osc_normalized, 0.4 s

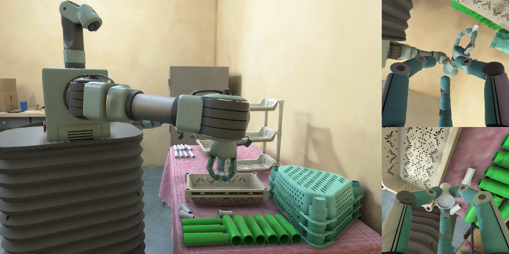R 449 -222 135, 9 25 -96, -57 -78 -26, 14, tips 0 -14 145, 13 7 146, -13 7 146. L 457 55 242, -41 -89 -20, 60 -10 -79, 35, tips 0 26 147, 22 -13 146, -22 -13 146. Base. Camera -30 -961 459, 43 88 -17, 90 -44 1

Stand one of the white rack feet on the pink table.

[0.257, 0.354, 0.335, 0.499, -0.181, 0.002, 1.00, 0.000, 0.000, 0.000, 0.000, 0.000, 0.000, 0.000, 0.000, 0.000, 0.292, -0.037, 0.145, -0.305, 0.550, 0.073, 0.50, 0.000, 0.000, 0.000, 0.000, 0.000, 0.000, 0.000, 0.000, 0.000, 0.000, 0.000, 0.000]
